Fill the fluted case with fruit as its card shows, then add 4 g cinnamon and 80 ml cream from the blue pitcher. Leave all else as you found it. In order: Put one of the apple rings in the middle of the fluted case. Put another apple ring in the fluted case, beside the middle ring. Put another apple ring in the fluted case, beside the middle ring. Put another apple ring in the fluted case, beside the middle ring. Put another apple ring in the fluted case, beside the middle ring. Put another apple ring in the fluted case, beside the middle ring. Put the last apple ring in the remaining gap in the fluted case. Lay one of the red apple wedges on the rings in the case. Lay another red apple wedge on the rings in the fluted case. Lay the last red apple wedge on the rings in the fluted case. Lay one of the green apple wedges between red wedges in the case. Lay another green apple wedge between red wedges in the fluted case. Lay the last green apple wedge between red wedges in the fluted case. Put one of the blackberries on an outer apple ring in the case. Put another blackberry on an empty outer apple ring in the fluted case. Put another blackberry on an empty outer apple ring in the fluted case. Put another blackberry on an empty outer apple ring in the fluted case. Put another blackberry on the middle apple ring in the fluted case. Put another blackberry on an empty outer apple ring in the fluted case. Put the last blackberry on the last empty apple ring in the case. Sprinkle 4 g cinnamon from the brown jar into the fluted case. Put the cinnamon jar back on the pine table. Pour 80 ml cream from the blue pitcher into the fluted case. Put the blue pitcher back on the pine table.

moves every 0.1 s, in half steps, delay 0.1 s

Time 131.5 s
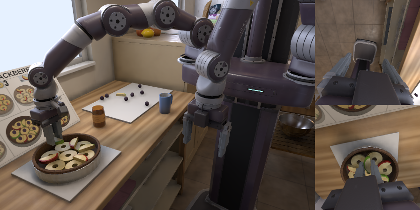C525 R415609410500600500544500590021e467513435 L533593380501600500419500559094e565474393

hold
R502508497
R500518493
R502524494
R501522498
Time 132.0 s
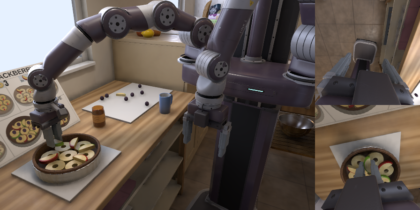C525 R414611409500600500544500590021e467515434 L533593380501600500419500559094e565475393

R502516501
R502508501500500500514
R504502501500500500509
R503498499
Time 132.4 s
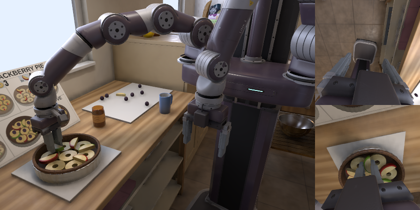C525 R414615409500600500544500590035e466519434 L533593380501600500419500559094e565474393

hold
R502494501
R503478502
R504456508
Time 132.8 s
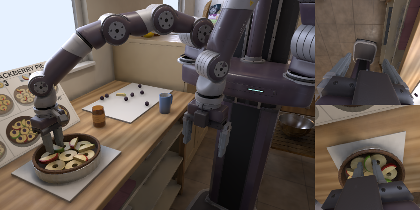C525 R414614409500600500544500590030e467517434 L533593380501600500419500559094e565475393

R509434523500498500500
R514424541500496500500
R520432564501496498500
R524450586501496498508
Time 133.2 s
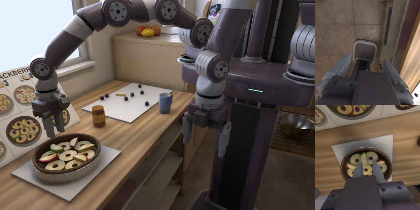C525 R416600417500600499542501591030e469502439 L533593380501600500419500559094e565475393

R528472598501494498500
R531486605501494498500
R531496608501494498500
R531498608501494498500
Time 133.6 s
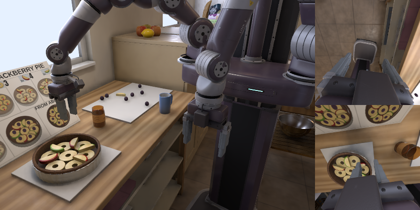C525 R422596439500600499538501592038e471491451 L533593380501600500419500559094e565475393

R530498607501494498500
R531498608503494499500
R530500607503494499500
R530500607501494498500
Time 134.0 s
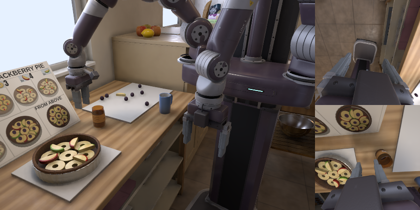C525 R428596461500600500534501594038e473486464 L533593380501600500419500559094e565475392

R531498608501494498500
R531498608
R530498607503496499500
R530498607503494499500
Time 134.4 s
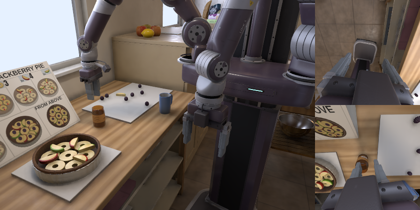C525 R433596483500600500531501595038e476484477 L533593380501600500419500559094e565475392

R531500608501494498500
R531500608501494498500
R531498608501494498500
R531498608502494501500
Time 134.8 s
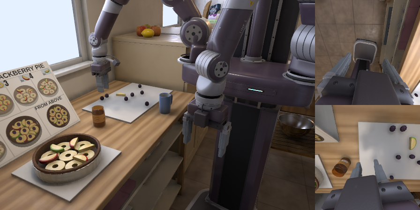C525 R439596506500600499526501597038e479484490 L533593380501600500419500559094e565475392

R531502608502494501500
R530508607503494499500
R529520604501494498500
R530532599501496498500
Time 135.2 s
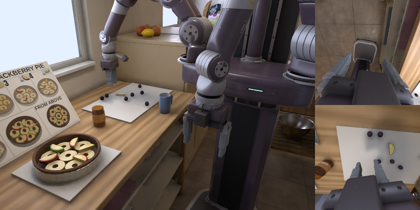C525 R445599528500600499522501598038e483488503 L533593380500600500419500559094e565475392

R527546593503496499500
R524554583502494501500
R519554566502494501500
R514548551503494499500
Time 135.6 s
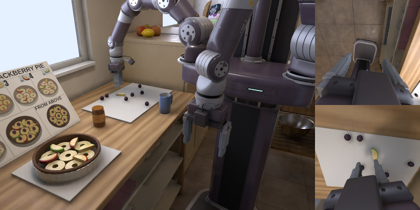C525 R449608544500600499518501598038e484497513 L533593381500600500419500559094e565475392

R511536534
R507524522502496501500
R505512511
R504504505
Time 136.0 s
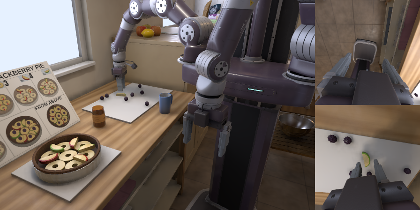C525 R451615551500600499515501599038e484506518 L533593381501600500419500559094e565475392

hold
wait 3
R501498498
R499498497
hold
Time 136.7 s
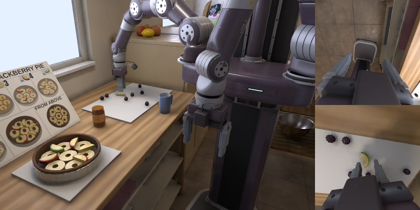C525 R451615551500600500515500599038e484506518 L533593381501600500419500559094e565475392

hold
hold
R498512496500504500500
R496524492500506500500
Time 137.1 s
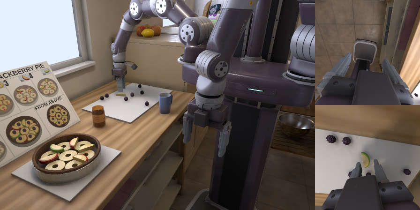C525 R450616550500600500516500599038e484507518 L533593381501600500419500559094e565475392

R496526495
R499522497
R501516498
R501510498
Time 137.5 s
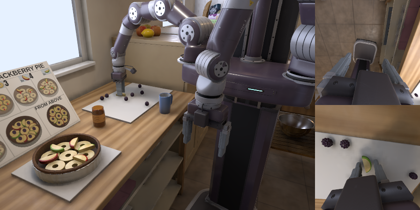C525 R449622550500600500518500598038e483512519 L533593381501600500419500559094e565475392

R503504499
hold
hold
R501498498502500501481
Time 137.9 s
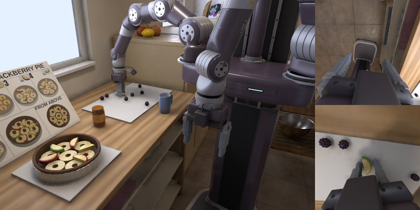C525 R450623550500600500518500598038e483512519 L533593381501600500419500559094e565475392

hold
hold
R501498498500500500495
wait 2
R503494499
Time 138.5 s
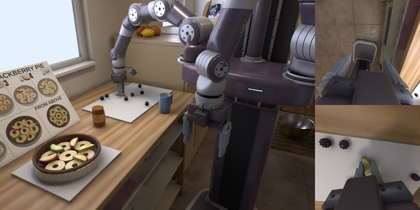C525 R450623550500600500518500598021e483512518 L533593381501600500419500559094e565475392

R502478497
R503460488500502500500
R507448461500506500500
R510446435498512499500
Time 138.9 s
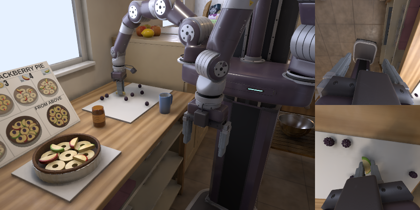C525 R450617548500600501519499598021e483504516 L533593381501600500419500559094e565475392

R514460411498518499500
R516478397498522499500
R515490392497522501500
R514494389497524501500
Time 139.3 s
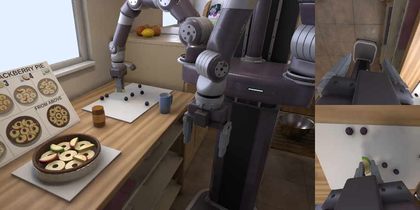C525 R452610529500600501532499595021e483493505 L533593380501600500419500559094e565475392

R516496390497524501500
R516498390497524501500
R517498389497524501500
R517498389498524499500
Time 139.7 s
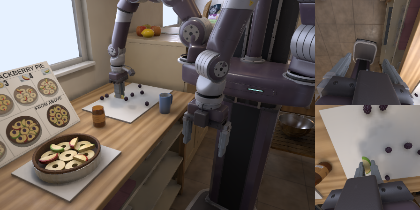C525 R455610506500600501548500588021e481488492 L533593381501600500419500559094e565475392

R516498390498522499500
R516498390497522501500
R514496389497524501500
R511496390497524501500
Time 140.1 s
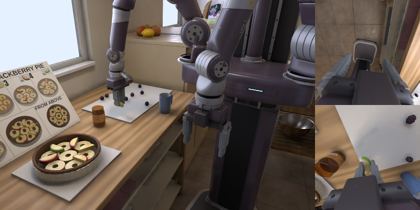C525 R459609483500600501562499579021e480485476 L533593380501600500419500559094e565475392

R504498390497524501500
R495498388497524501500
R484496391497524501500
R476496392497524501500
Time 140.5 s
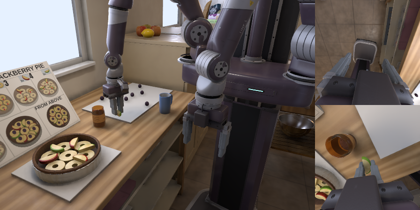C525 R458609460500600501575499567021e480485460 L533593380501600500419500559094e565475393

R468496394497524501500
R461494397497524501500
R457494399497524501500
R455496402499524502500
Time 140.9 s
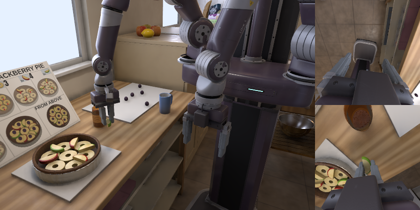C525 R451608438500600501585499552021e479488446 L533593380501600500419500559094e565475393

R453496401499524502500
R453496401499524502500
R454496399499524502500
R455496402499524502500
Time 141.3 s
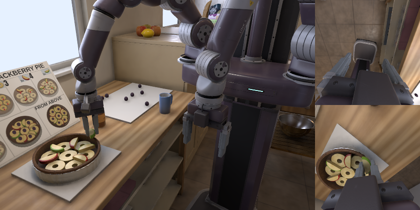C525 R440608418500600501593499537021e477495435 L533593380501600500419500559094e565475393

R456496403497524501500
R461498407496524502500
R468500418498524503500
R475502433499522502500
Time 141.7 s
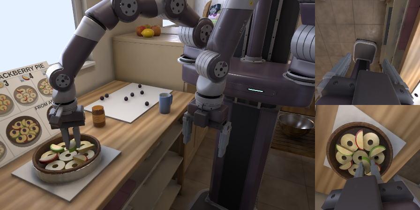C525 R431608398501600500598499520021e475506426 L533593380501600500419500559094e565474393

R486502452499520502500
R494502469499516502500
R498500482
R500500493
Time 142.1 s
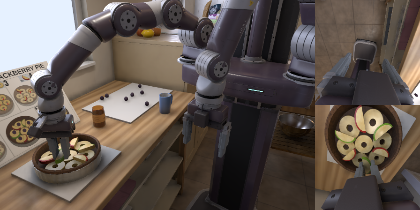C525 R428609389500600500600500507021e475512422 L533593380501600500419500559094e565474393

hold
hold
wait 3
R504496501
hold
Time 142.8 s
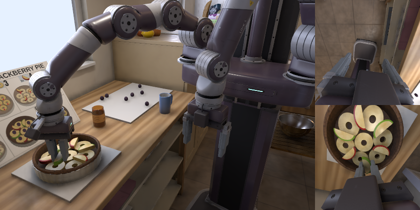C525 R428609388500600500600500507021e475513422 L533593380501600500419500559094e565475393

hold
hold
R505508503
R507518504
R505524503
